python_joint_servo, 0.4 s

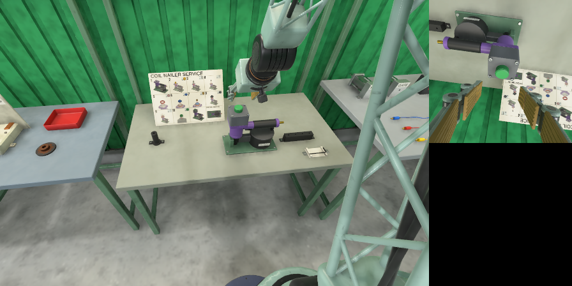R joints 0 19 136 2 -14 -1, 736 -8 349, 63 -1 -78, 2 100 0, 80. Torso joints 146. Camera 58 200 815, 67 -9 -73, -13 -99 0
arm.servo_j([0.008, 0.325, 2.372, 0.027, -0.238, -0.022])
arm.gripper.move(0.080)
torso.move(0.146)

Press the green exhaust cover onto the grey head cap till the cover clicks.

arm.servo_j([0.008, 0.277, 2.388, 0.030, -0.203, -0.025])
